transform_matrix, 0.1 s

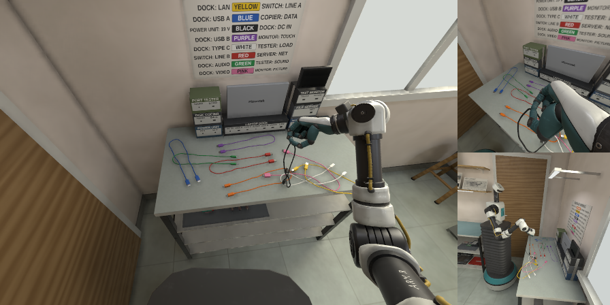R 514 -201 1076, -24 53 -81, 91 42 1, 0, tips 18 39 107, 19 50 108, 7 45 63, -10 43 56, -22 42 51. Base. Head 1 46. Camera 78 -2 1499, 68 2 -73, 2 -100 0
matrix: -0.343 0.908 -0.242 0.514 0.735 0.419 0.533 -0.201 0.585 0.005 -0.811 1.076; gripper: 0.000; thumb: 0.018 0.039 0.107; index: 0.019 0.050 0.108; middle: 0.007 0.045 0.063; ring: -0.010 0.043 0.056; little: -0.022 0.042 0.051
base: 0.000 0.000 0.000
head: 0.022 0.805

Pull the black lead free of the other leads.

matrix: -0.365 0.897 -0.250 0.508 0.735 0.442 0.513 -0.197 0.571 0.004 -0.821 1.067; thumb: 0.021 0.061 0.091; index: 0.024 0.031 0.092; little: -0.021 0.042 0.051
head: 0.022 0.803
